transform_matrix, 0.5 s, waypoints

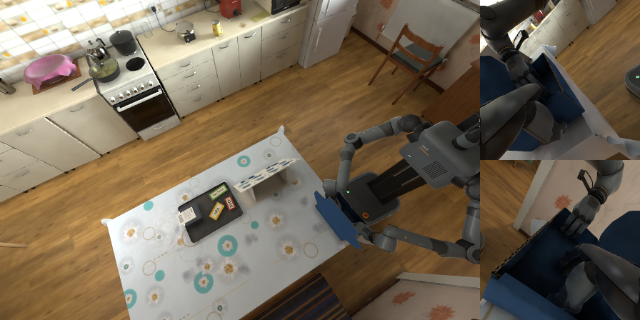R 596 -32 20, 8 1 -100, -4 100 1, 47, tips 17 14 123, 26 77 125, 6 78 124, -15 79 121. L 542 145 25, 7 1 -100, -10 100 1, 5, tips 17 -38 120, 25 -58 123, 6 -61 121, -14 -62 120. Base. Camera 1182 33 1403, -13 -43 -89, -90 43 -7
right matrix: -0.996 -0.038 0.076 0.596 -0.037 0.999 0.014 -0.032 -0.077 0.011 -0.997 0.020; gripper: 0.047; thumb: 0.017 0.014 0.123; index: 0.026 0.077 0.125; middle: 0.006 0.078 0.124; ring: -0.015 0.079 0.121
left matrix: -0.992 -0.099 0.073 0.542 -0.098 0.995 0.015 0.145 -0.074 0.007 -0.997 0.025; gripper: 0.005; thumb: 0.017 -0.038 0.120; index: 0.025 -0.058 0.123; middle: 0.006 -0.061 0.121; ring: -0.014 -0.062 0.120
base: 0.000 0.000 0.000

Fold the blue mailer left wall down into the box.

right matrix: -0.997 -0.037 0.073 0.596 -0.037 0.999 0.001 -0.034 -0.073 -0.002 -0.997 0.009; gripper: 0.050; thumb: 0.016 0.014 0.124; index: 0.027 0.083 0.126
left matrix: -0.993 -0.090 0.073 0.543 -0.090 0.996 0.005 0.142 -0.073 -0.001 -0.997 0.030; gripper: 0.000; thumb: 0.020 -0.060 0.112; index: 0.024 -0.042 0.117; middle: 0.006 -0.055 0.121; ring: -0.014 -0.059 0.120
base: 0.000 0.000 -0.001
